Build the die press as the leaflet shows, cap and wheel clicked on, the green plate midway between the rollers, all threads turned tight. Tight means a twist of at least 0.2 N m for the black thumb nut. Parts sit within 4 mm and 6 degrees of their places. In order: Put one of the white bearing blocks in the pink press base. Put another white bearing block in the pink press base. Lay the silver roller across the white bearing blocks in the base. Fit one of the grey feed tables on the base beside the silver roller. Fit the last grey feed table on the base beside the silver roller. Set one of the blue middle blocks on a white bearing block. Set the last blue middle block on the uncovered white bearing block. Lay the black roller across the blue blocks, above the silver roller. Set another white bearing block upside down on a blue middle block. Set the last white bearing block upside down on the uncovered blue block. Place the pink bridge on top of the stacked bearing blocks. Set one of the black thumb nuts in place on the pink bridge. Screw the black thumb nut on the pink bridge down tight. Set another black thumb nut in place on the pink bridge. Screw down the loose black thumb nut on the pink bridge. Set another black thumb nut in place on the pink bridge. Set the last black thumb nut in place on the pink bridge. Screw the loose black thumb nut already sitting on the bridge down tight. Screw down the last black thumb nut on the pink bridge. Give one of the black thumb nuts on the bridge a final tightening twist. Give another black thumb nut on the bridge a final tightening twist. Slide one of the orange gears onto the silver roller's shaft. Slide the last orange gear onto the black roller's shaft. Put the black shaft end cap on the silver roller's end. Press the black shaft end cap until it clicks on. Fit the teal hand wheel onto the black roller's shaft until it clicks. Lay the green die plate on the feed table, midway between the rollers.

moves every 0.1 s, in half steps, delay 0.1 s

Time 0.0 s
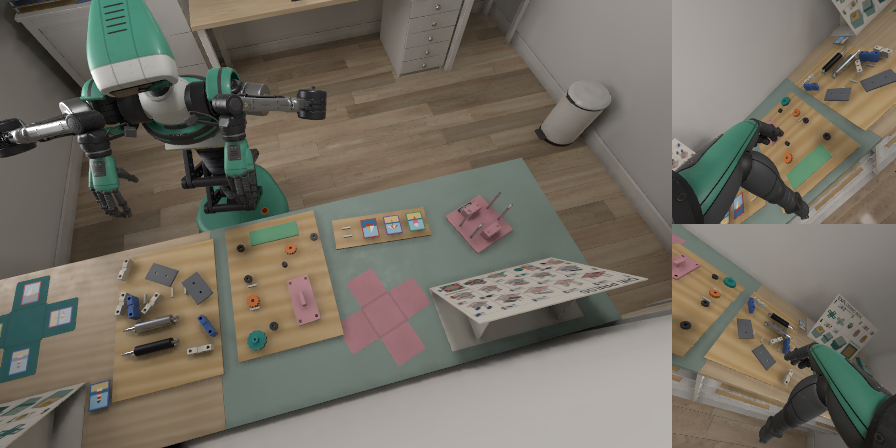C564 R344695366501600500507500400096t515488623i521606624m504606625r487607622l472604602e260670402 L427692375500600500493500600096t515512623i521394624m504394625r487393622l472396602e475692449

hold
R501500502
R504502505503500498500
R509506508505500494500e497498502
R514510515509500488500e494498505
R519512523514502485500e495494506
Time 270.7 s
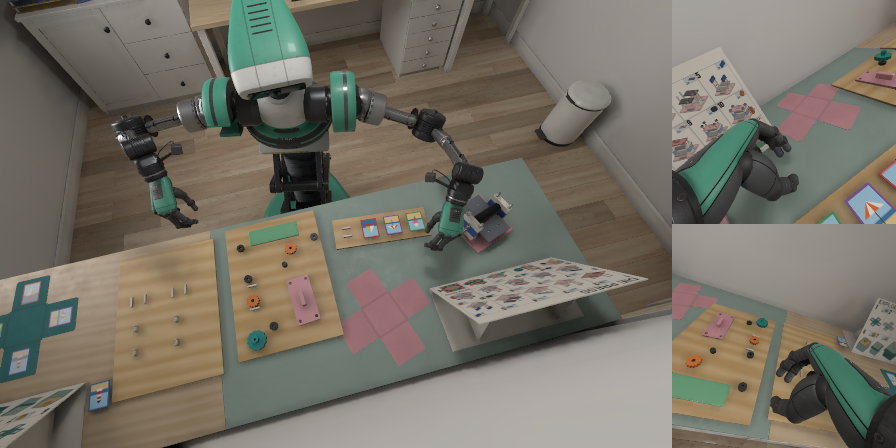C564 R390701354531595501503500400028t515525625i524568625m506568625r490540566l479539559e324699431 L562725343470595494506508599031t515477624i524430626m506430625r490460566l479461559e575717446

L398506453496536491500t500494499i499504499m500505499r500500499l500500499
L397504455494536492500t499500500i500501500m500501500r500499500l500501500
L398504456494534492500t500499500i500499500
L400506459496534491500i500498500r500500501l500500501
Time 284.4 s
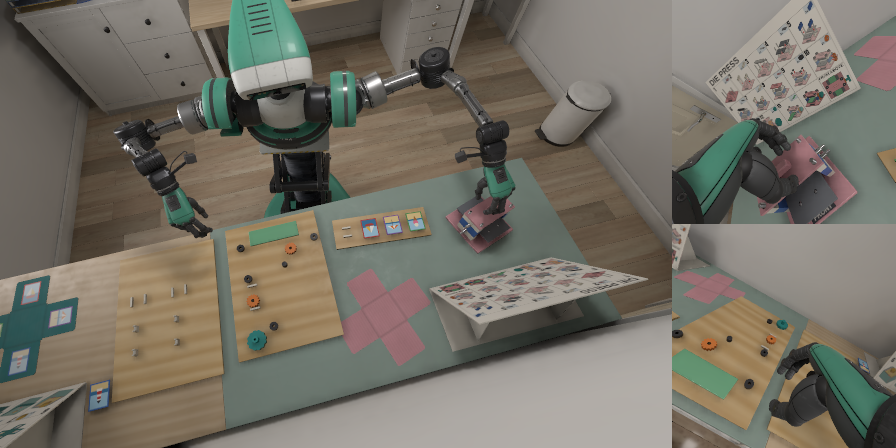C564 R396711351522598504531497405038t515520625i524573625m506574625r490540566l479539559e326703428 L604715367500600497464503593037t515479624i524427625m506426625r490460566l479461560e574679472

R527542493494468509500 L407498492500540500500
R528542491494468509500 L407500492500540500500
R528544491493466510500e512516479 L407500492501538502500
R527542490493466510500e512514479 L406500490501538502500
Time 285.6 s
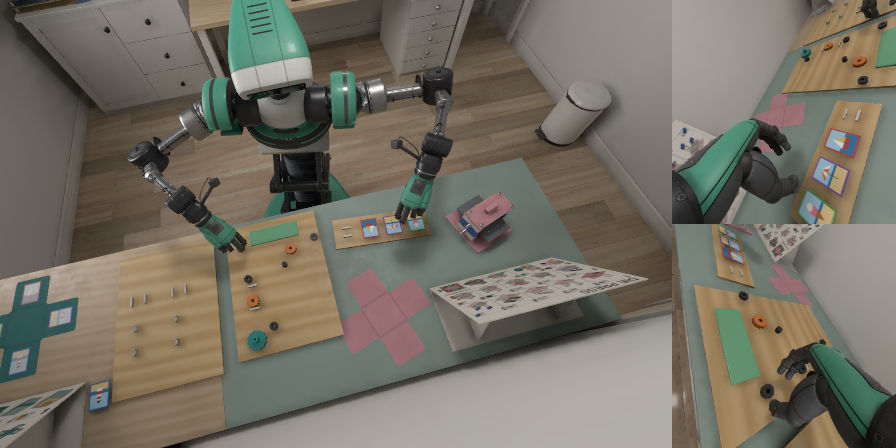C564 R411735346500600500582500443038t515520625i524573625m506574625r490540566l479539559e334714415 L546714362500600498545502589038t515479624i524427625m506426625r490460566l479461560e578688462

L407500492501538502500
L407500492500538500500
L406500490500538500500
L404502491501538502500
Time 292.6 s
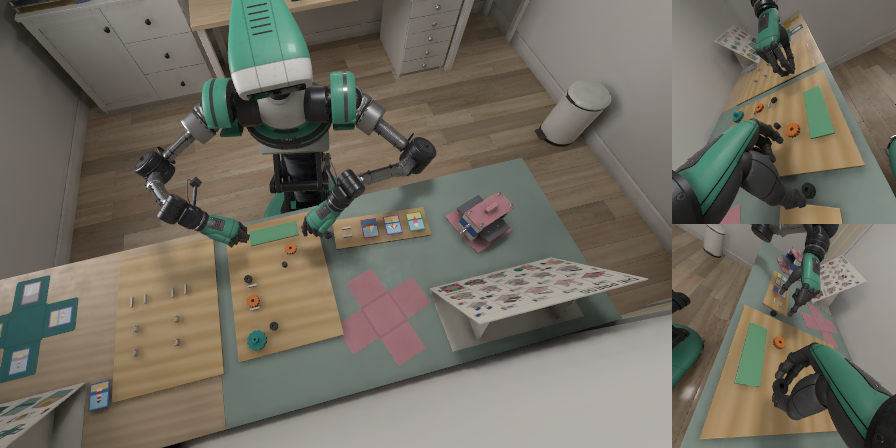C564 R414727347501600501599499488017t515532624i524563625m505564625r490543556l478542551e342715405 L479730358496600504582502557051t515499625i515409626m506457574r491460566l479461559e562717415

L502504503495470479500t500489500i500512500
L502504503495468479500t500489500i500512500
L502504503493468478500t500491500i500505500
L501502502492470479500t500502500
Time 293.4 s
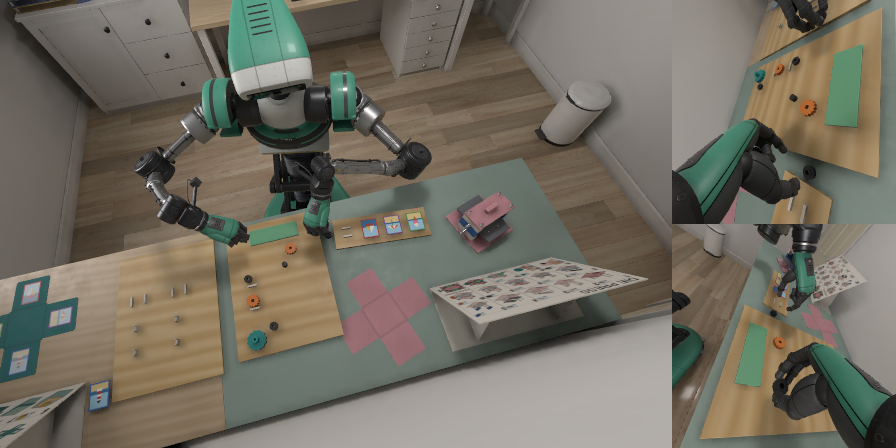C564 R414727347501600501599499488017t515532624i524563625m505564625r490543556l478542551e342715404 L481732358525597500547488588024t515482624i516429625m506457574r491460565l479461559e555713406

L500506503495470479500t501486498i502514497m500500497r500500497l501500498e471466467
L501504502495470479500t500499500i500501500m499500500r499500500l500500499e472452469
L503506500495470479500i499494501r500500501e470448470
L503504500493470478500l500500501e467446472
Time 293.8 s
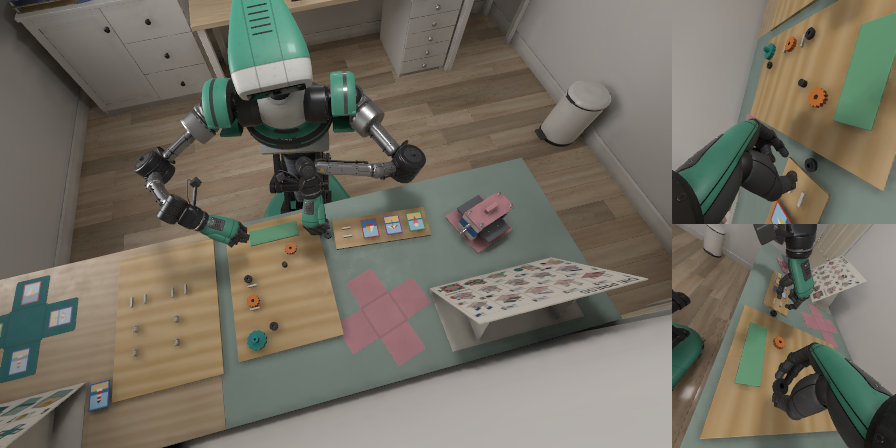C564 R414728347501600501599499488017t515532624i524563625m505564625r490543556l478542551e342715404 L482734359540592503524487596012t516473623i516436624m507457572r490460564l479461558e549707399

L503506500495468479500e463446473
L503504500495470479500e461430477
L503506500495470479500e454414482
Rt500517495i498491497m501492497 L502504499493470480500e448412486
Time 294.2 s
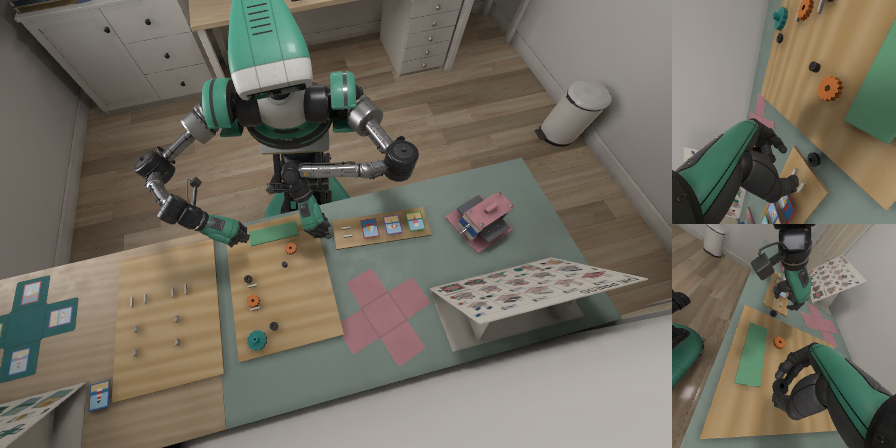C564 R414727347501600501599499488017t515532624i524563625m505564625r490543556l478542551e342715404 L484735359552585510499489599022t515479624i515427625m506457574r490460566l479461559e542694393

L503504500493470480500e442426488
L503508500493472480500e441438491
L503512498494474482500e442452493
L502518499496482488500e456470495
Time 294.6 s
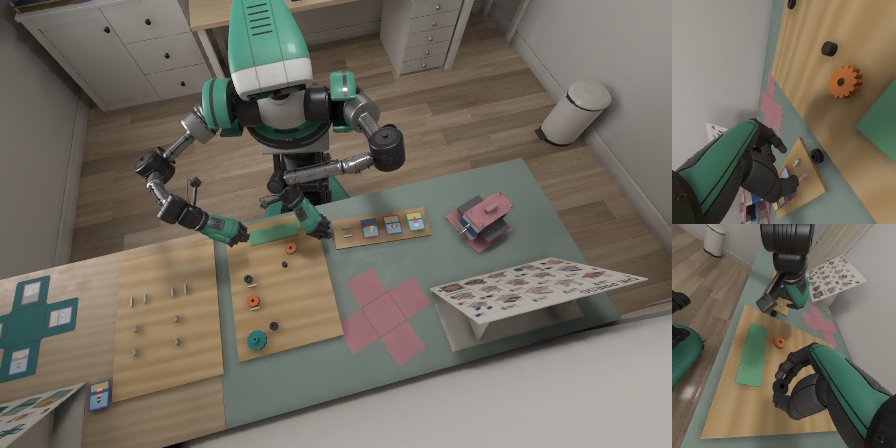C564 R414728347501600501599499488017t514531624i524562625m506564625r490543556l478542551e342715404 L485736359561577519475496597022t515479624i515427625m506457574r490460566l479461559e530678391

Rt502518494 L501528502498490494500e466484498
L501526502e477486499
Rt503519493m500491496 L500520500500498500500e490492500
Ri498491497 L500508500500500500500
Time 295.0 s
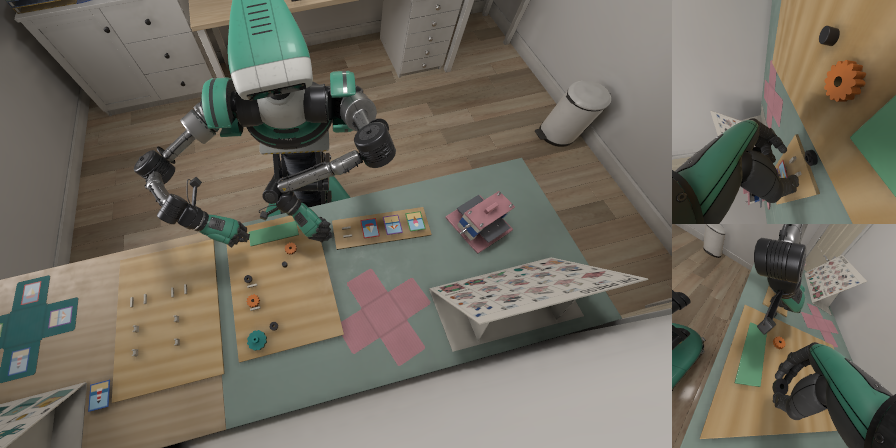C564 R414727347501600501599499488017t514531624i524562625m507564625r490543556l478542551e342715404 L485741359564573523466500594022t515479624i515427625m506457574r490460566l479461559e522672390

Rt503520493m499490496
hold
hold
hold
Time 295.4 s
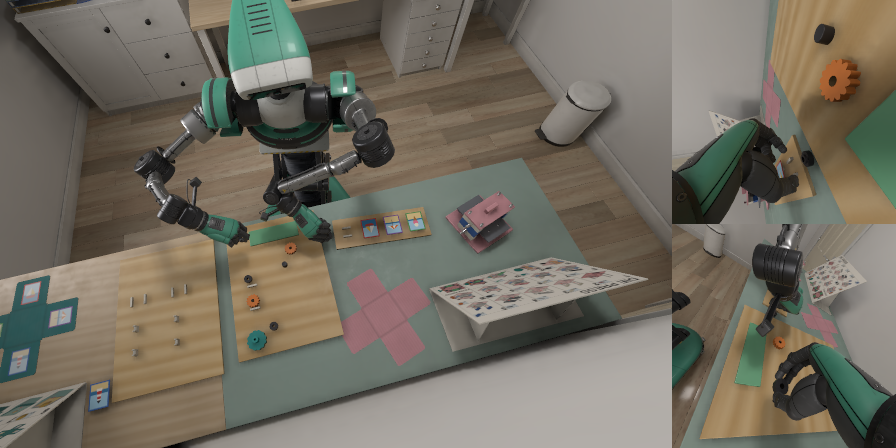C564 R414727347501600501599499488017t514532624i524562625m506564625r490543556l478542551e342714405 L485742359564573523466500594022t515479624i515427625m506457574r490460566l479461559e521672390

L500506500500498500500e494498499
L500516500e487494500
L498524501500498500500e479494498
L498532501500496500500e486504495
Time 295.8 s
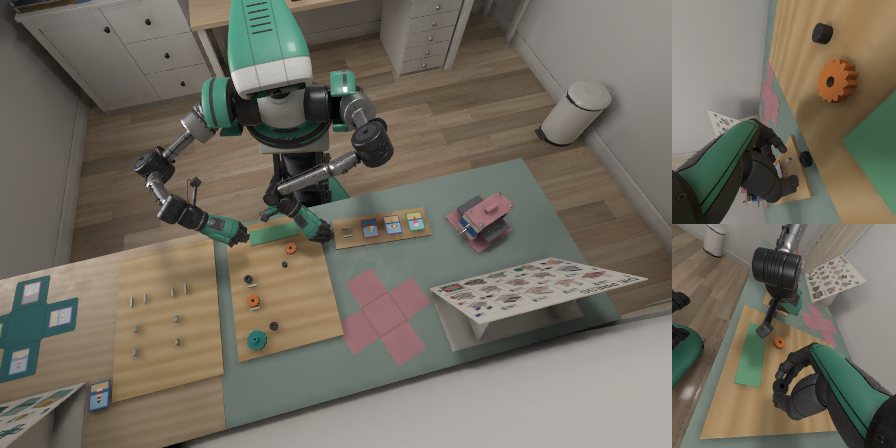C564 R414727347501600500599499488016t514532624i524562625m506564625r490543556l478542551e342714405 L485744359564573524465500594022t515479624i515427625m506457574r490460566l479461559e520672390

L500528500e491510494
L500522500
L501514502
L500506500
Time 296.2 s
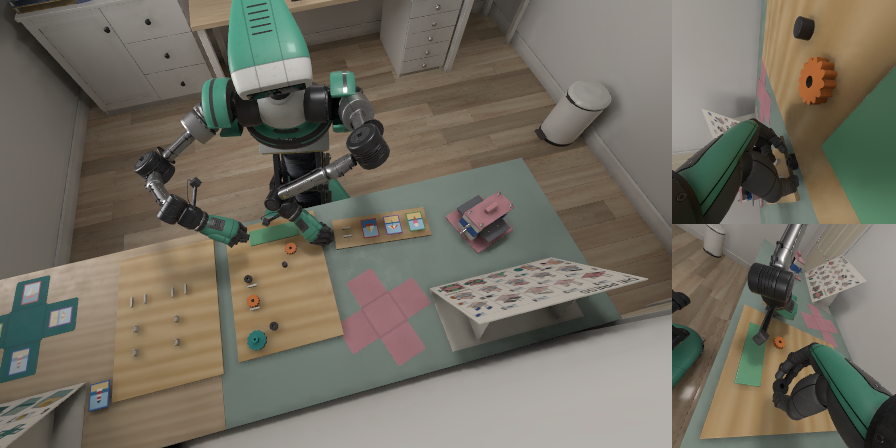C564 R414728347501600501599499488016t514532624i524562625m506564625r490543556l478542551e342715405 L485750359563573525463500593022t515479624i515427625m506457574r490460566l479461559e517673389

L500504500
hold
L501502502
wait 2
Lt501495500i500504500
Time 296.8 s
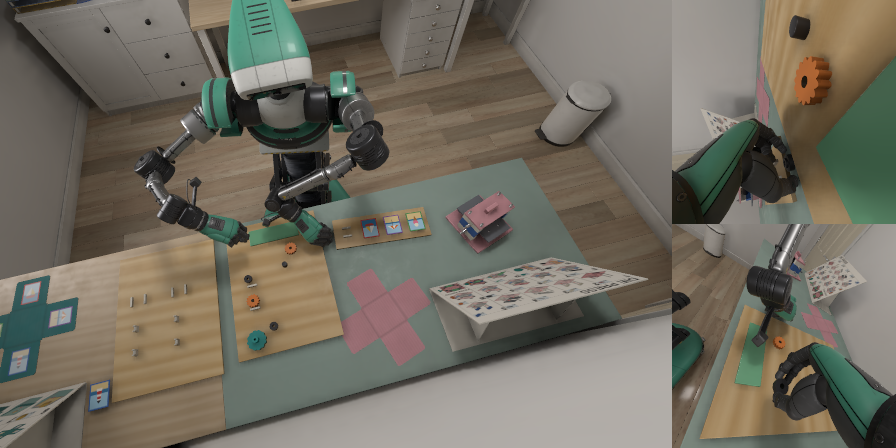C564 R414727347501600501599499488016t514532624i524562625m506564625r490543556l478542551e342715405 L485750359563573525463500593022t514479624i515427625m506457574r490460566l479461559e517674388

hold
Lt501495500i500505500
Lt501495500i500505500
Li500506500
Lt501496500i500506500
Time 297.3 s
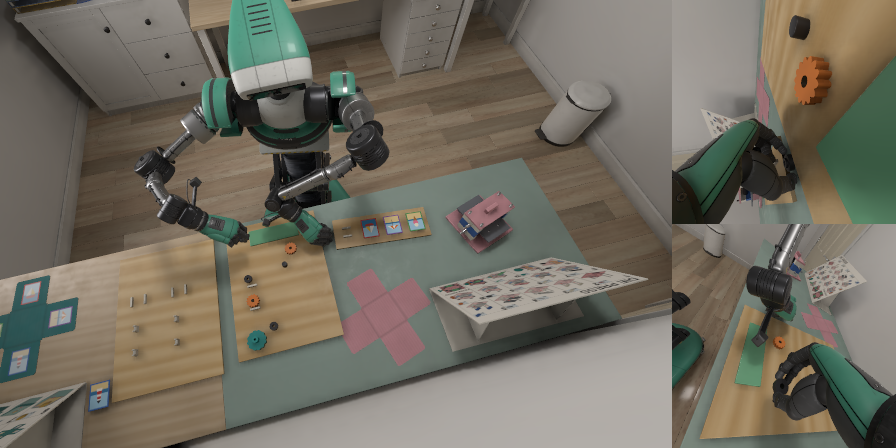C564 R414727347501600501599499488016t514532624i524562625m506564625r490543556l478542551e342715405 L485751359563573525463500593017t514475624i514429626m506457574r490460566l479461559e517674388

Lt501496500i501507500
Lt501496500i501508499
Lt501496500i501509499
Lt501496500i501507499
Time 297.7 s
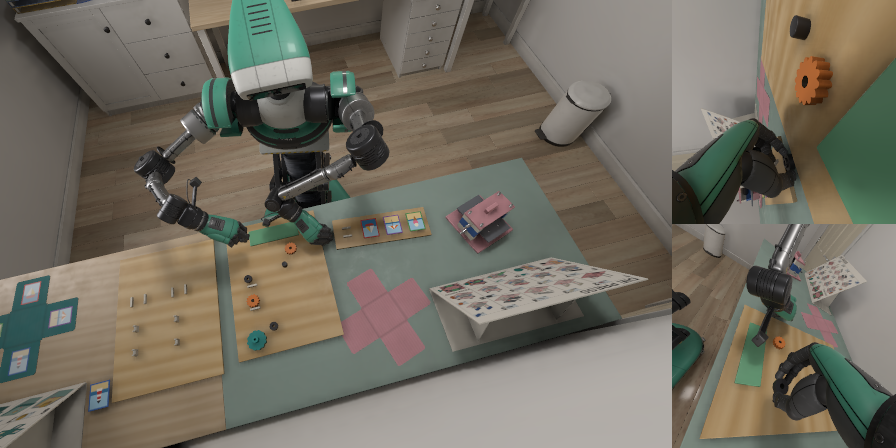C564 R414727347501600501599499488016t514532624i524562625m506564625r490543556l478542551e342715405 L485750359564573525463500593011t514471624i515433626m506457574r490460566l479461559e517674388

Lt501495499i501508498r500500499
Rt504519494i498490497 Lt502489497i502514496m500500497r500500497l500499498
Lt502484495i503518494l501500497
Lm500500497r500500497l501500497
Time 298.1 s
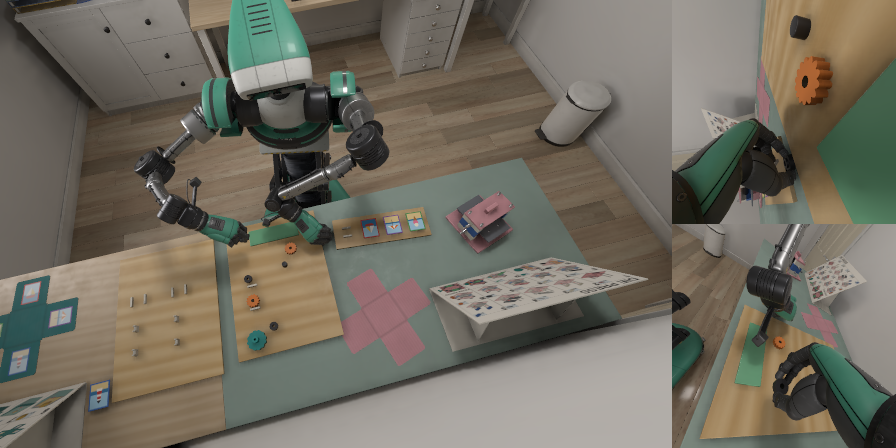C564 R414727347501600501599499488016t515532624i524562625m506564625r490543556l478542551e342715405 L485750359564573525463500593009t514470625i515435626m506457573r490460565l479461559e517674388

Rt501517495i498491497m500492497 Lt502484495i503519494m500500497r500500497l501499497
Lm500500497r500500497l501500498
Lm500500497r500500497l500500498
Lm500500497r500500497l500500498
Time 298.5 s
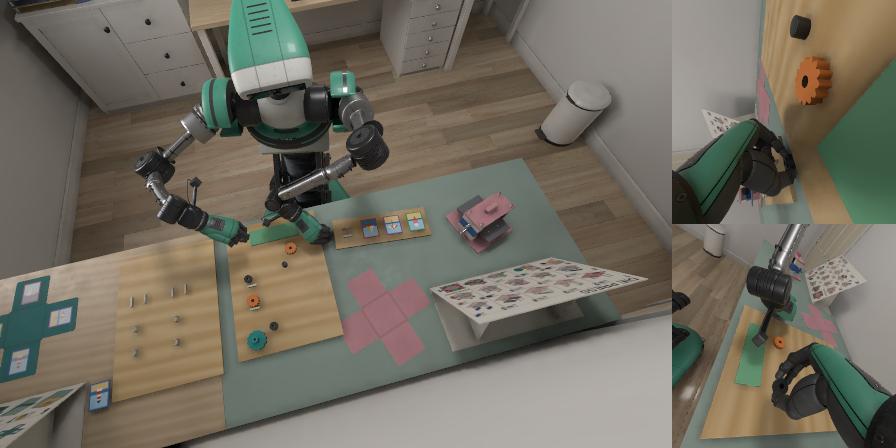C564 R414727347501600501599499488017t516532624i524563625m506564625r490543556l478542551e342715405 L485750359564573525463500593008t514469624i515435626m506457569r490460561l479460555e517674388

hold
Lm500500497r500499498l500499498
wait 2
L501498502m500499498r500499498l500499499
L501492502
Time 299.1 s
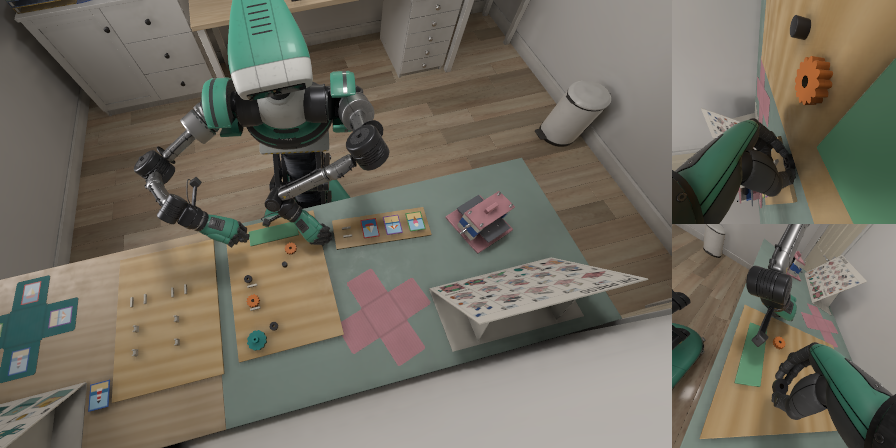C564 R414727347501600501599499488017t516531624i524563625m506564625r490543556l478542551e342715405 L485750359564573525463500593008t514469624i515435626m506456565r490459558l479460552e517674389

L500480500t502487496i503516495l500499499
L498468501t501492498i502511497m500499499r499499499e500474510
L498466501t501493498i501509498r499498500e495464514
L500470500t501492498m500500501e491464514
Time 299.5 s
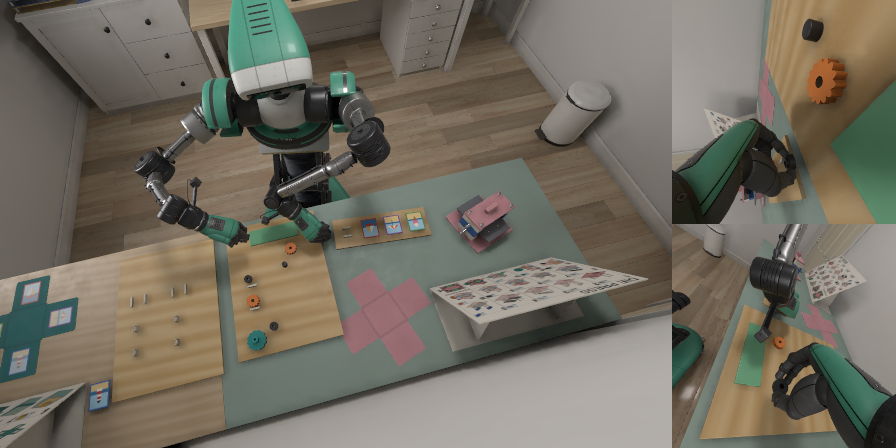C564 R414727347501600501599499488017t516531624i524563625m506564625r490543556l478542551e342715405 L485746359563573525463500593010t515470624i516436626m506455563r490458556l478458551e518671390

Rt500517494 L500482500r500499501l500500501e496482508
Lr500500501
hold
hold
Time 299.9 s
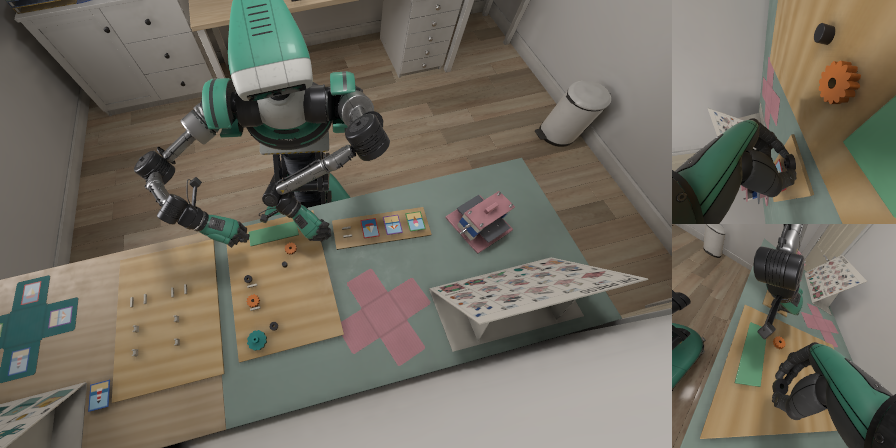C564 R414727347501600501599499488017t515532624i524563625m506564625r490543556l478542551e342715404 L485743359563573525463500593010t515470624i515436626m506455564r490457557l478458552e517667391

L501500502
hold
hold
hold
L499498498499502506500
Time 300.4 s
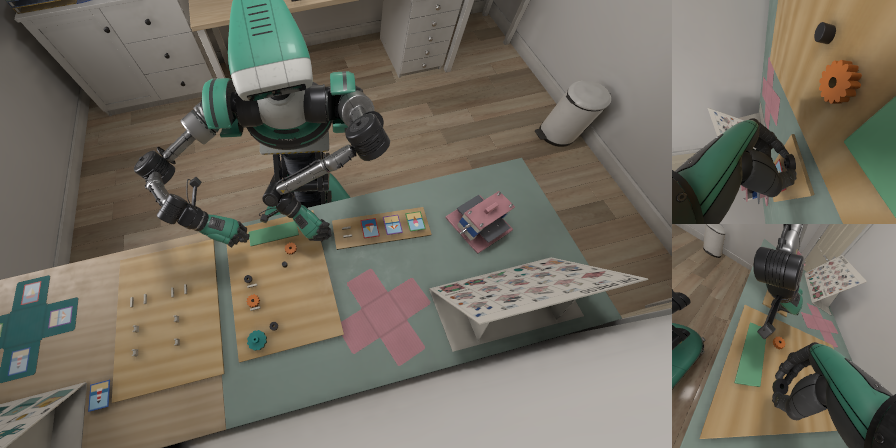C564 R414727347501600500599499488017t515532624i524563625m506564625r490543556l478542551e342715404 L485743359563573525463500593010t515470624i515436626m506455564r490457557l478458552e517667391

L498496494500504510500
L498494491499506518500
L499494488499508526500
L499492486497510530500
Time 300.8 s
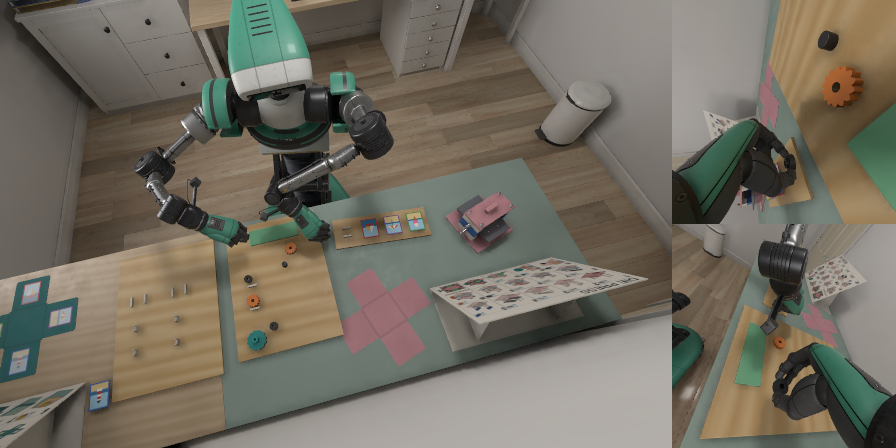C564 R414727347501600501599499488017t515532624i524563625m506564625r490543556l478542551e342715404 L485742358558578523466497594010t515470624i515436626m506455564r490457557l478458552e521666392

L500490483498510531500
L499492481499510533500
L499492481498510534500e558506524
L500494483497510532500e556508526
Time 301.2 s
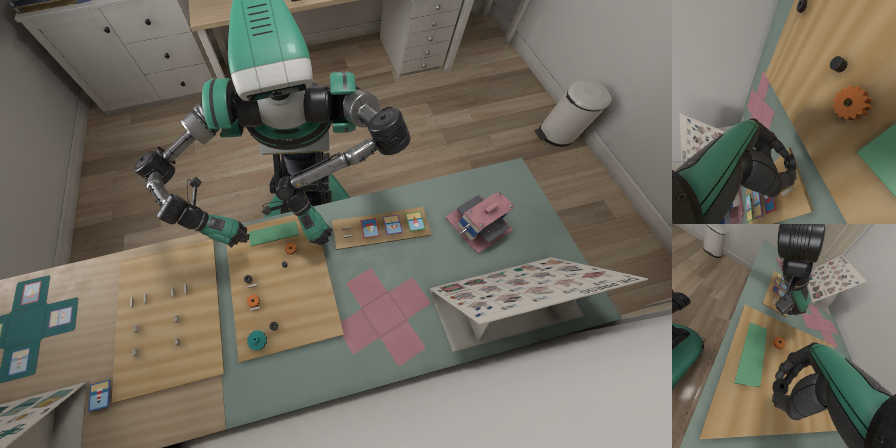C564 R414727347501600501599499488017t515532624i524563625m506564625r490543556l478542551e342715404 L483741354540590519474492596010t515470624i515436626m506455564r490457557l478458552e533667396

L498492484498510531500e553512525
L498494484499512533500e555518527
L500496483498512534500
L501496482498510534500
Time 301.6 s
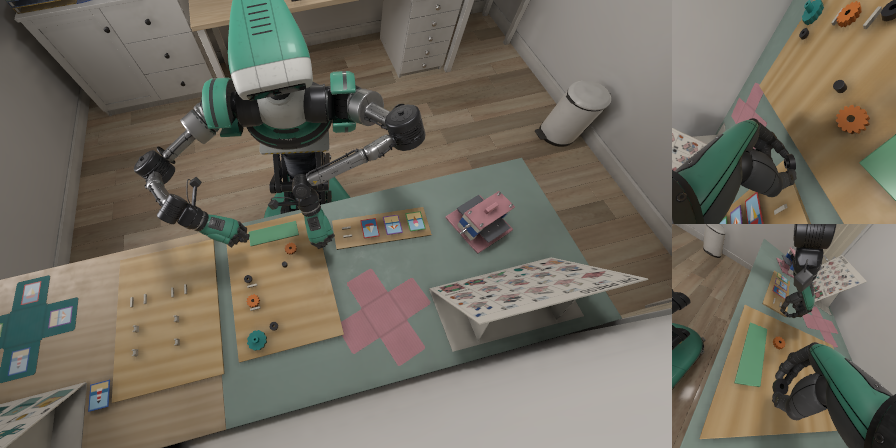C564 R414727347501600501599499488017t515532624i524563625m506564625r490543556l478542551e342715405 L482740350519597515485488598010t515470624i515436626m506455564r490457557l478458552e545669402

L500496483499510533500
L500498483498510531500
L499500481497510532500
L499502481498510534500
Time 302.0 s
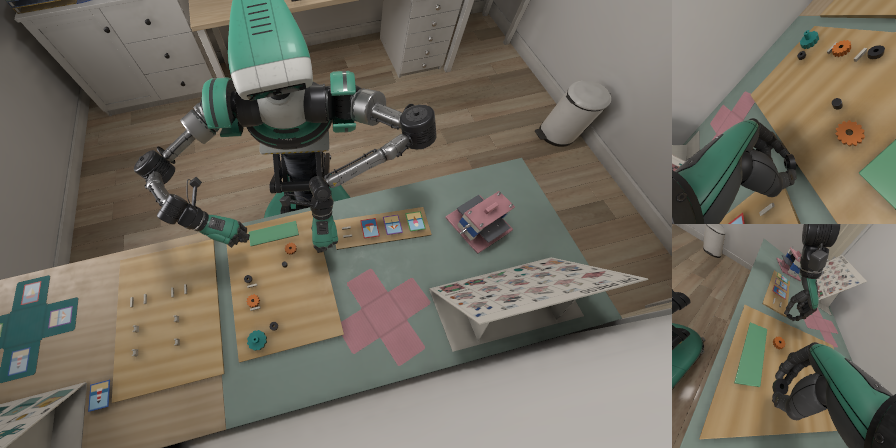C564 R414727347501600501599499488017t515532624i524563625m506564625r490543556l478542551e342715405 L481740346496599513496486599010t515470624i515436626m506455564r490457557l478458552e555676407

L500504483499512533500
L498506484499512533500t500491498
L498506484497510532500
L499506481497510532500e517522517
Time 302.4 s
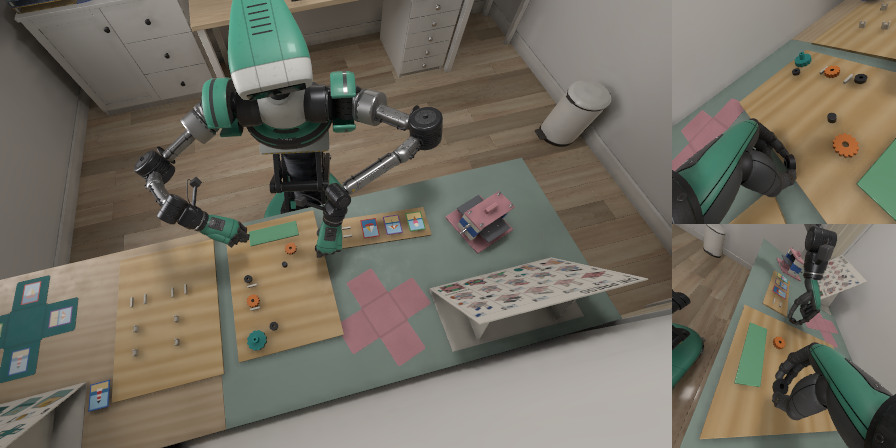C564 R414727347501600501599499488017t515532624i524563625m506564625r490543556l478542551e342715405 L479740343473595514508488599010t515470624i515436626m506455564r490457557l478458552e561683412

L499506481498510534500e516526515
L497506482498510534500e513530510
L498508484499510533500t501490497i502511497l501500500
L499504481499510533500t501492498i502509498r500500499
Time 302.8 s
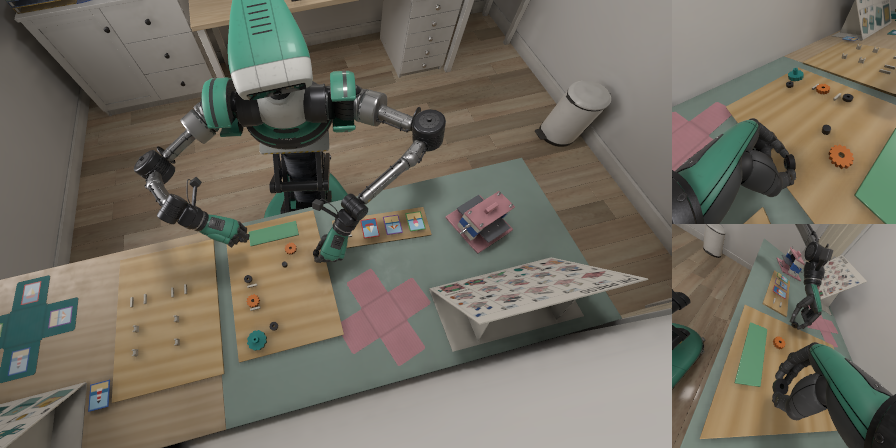C564 R414728347501600501599499488017t515532624i524563625m506564625r490543556l478542551e342715405 L478742339452586515517493598010t514470624i515436626m506455564r490457557l478458552e565689415

L500508483498510531500
L499512486497508527500t501490497i501511497
L499514488498506521500t501492498i501509498
L497512492500504513500
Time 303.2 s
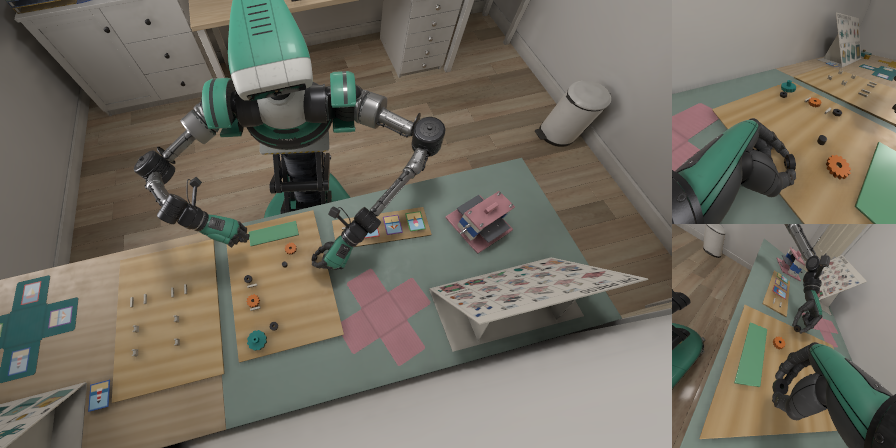C564 R414727347501600500599499488017t515532624i524563625m506564625r490543556l478542551e342715404 L477742335436575518525498597009t514470624i516436626m506455564r490457557l478458552e566697416

L496508498499502506500
hold
hold
hold
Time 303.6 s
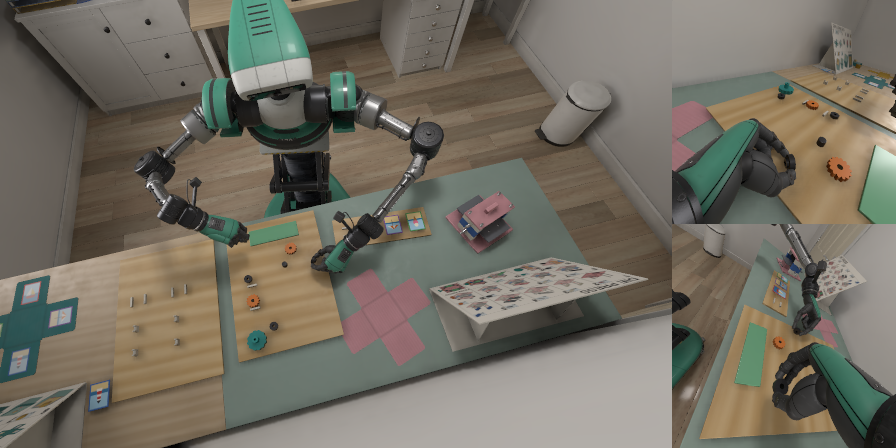C564 R414727347501600501599499488017t515532624i524563625m506564625r490543556l478542551e342715404 L476744334431570519527501596009t514470624i516436626m506455564r490457557l478458552e566700415

hold
L500500500
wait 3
L501502502
L501506502
L500510500
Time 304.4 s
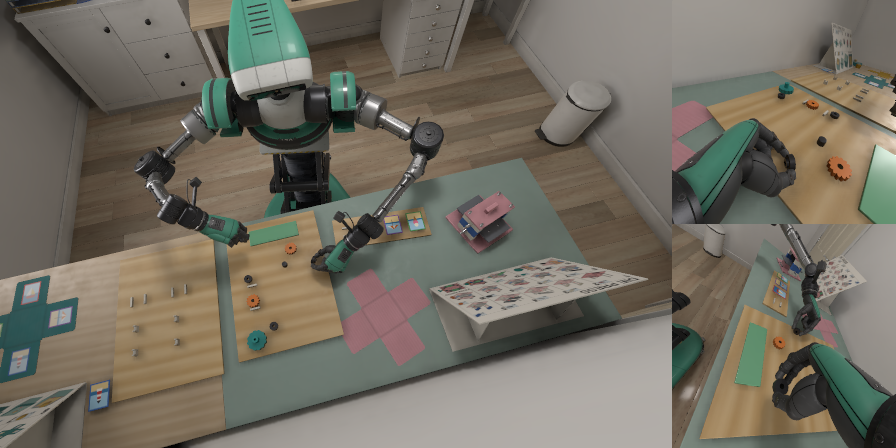C564 R414727347501600501599499488017t515532624i524563625m506564625r490543556l478542551e342715404 L477745334431570519527501596009t514470624i516436626m506455564r490457557l478458552e566700415

L500510500
L500508500
L500504500
hold
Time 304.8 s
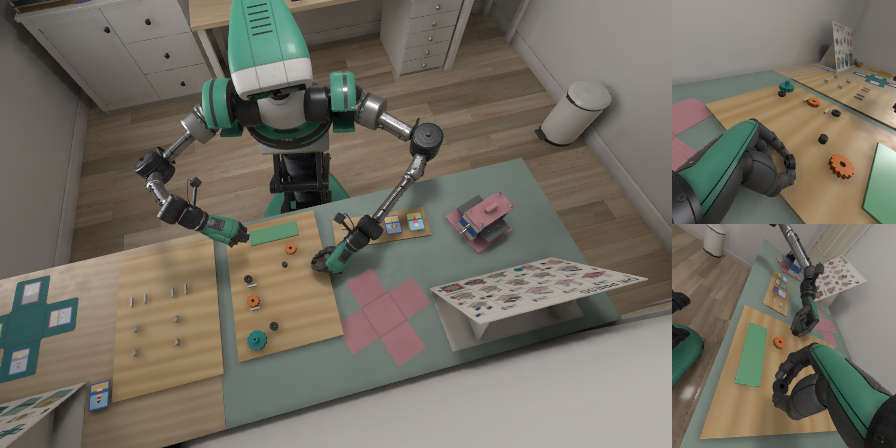C564 R414727347501600501599499488017t515532624i524563625m506564625r490543556l478542551e342715404 L477747334431570519527501596009t514470624i516436626m506455564r490457557l478458552e565701415

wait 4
Lt501496499i500505499
Lt499500500i500501500
L500502500t500501500i500499500
Lt500502500i500498500
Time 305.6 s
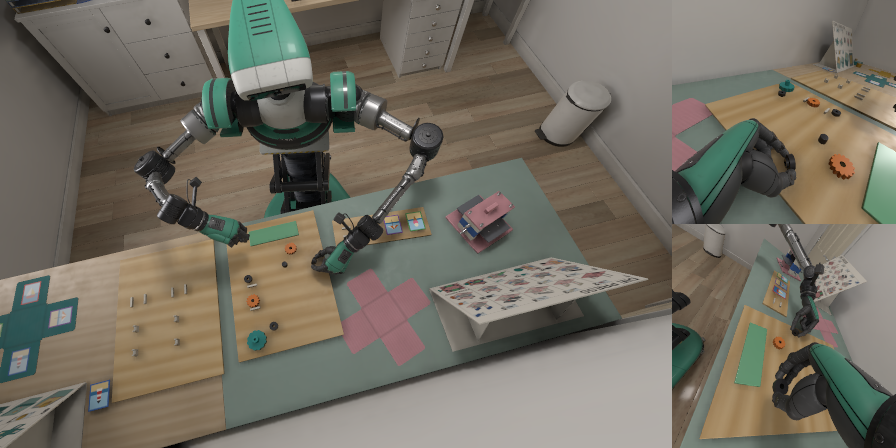C564 R414727347501600501599499488017t515532624i524563625m506564625r490543556l478542551e342715404 L477747334431570519527501596010t515471624i515435626m506455564r490457557l478458552e565701415

Lt500502500i500498500
Lt500503500i500497500
Lt500509500i500492499m500500502r500501502l500501502
Lt500512500i500492499m500499504r500500504l500502505
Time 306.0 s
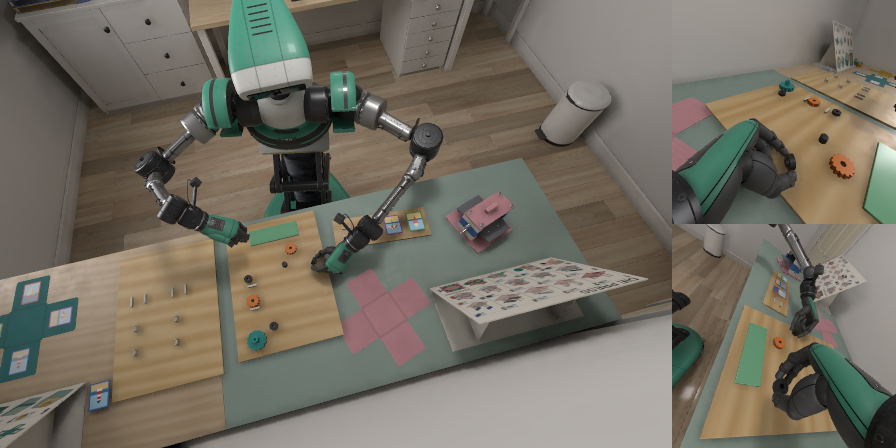C564 R414727347501600501599499488017t515532624i524563625m506564625r490543556l478542551e342715404 L477747334431570519527501596014t515473624i516433627m506455564r490457557l478458552e565702415

Lt500512499m500502508r500501504l500501504
Lt500508500i499498500m500501508r500503504
Lt500502500m500501505r500502504l500500502
Lt500498501i500501500m500500503r500501505
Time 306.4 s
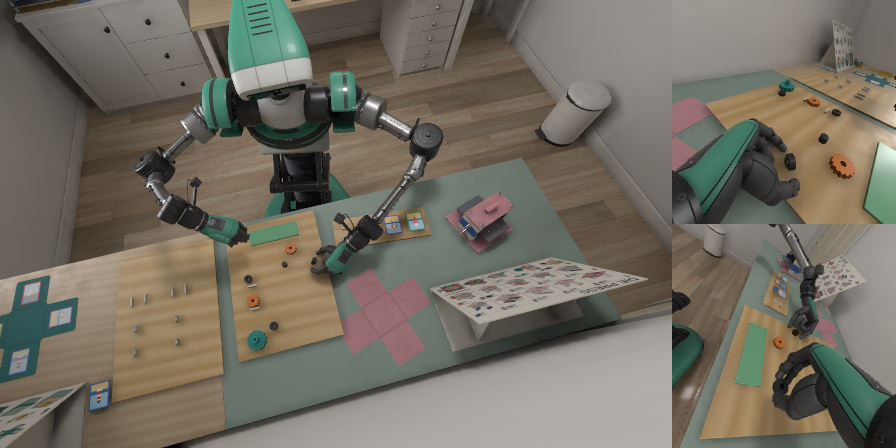C564 R414727347501600501599499488017t515532624i524563625m506564625r490543556l478542551e342715404 L477747334431570519527501596029t515485624i515425626m506457571r490459561l478460556e565702415

Lt500496500
Ll501500501
Ll501500501
hold
Ll500501501
hold
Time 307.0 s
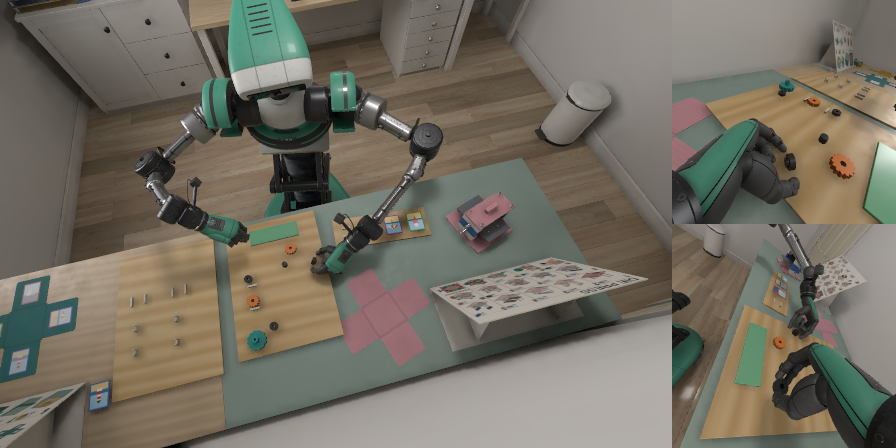C564 R414727347501600501599499488017t515532624i524563625m506564625r490543556l478542551e342715404 L477747334431570519527501596026t515483624i515426626m506457574r490460566l479460558e565702415

hold
Lt500498500
Ll501500501
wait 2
L498498501498502494500
L497496502496502488500
L494494502495504479500
L492492503491504472500e489460486
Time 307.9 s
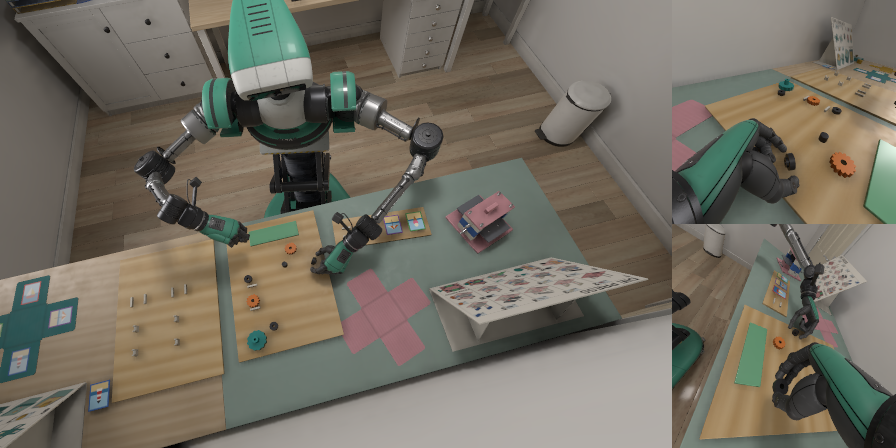C564 R414727347501600501599499488017t515532624i524563625m506564625r490543556l478542551e342715404 L476747334434573519528501596024t515481624i515426626m506457574r490460566l479461560e565700414

L491490502491504467500e484452482
L491490502488504464500
L492492503488504464500
L494494502488504464500
